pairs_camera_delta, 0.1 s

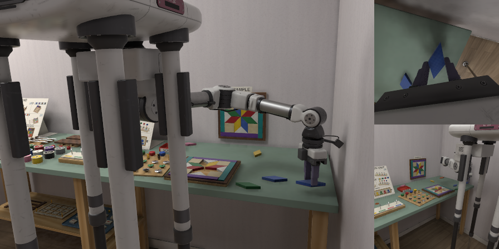R 436 194 1041, 4 98 20, 9 20 -98, 37. Base. Camera 479, -4 -98 -21

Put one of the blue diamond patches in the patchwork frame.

position x=-35 y=-26 z=+14 rotation rx=-0.3 ry=-14.2 rz=-2.7 grip=-4
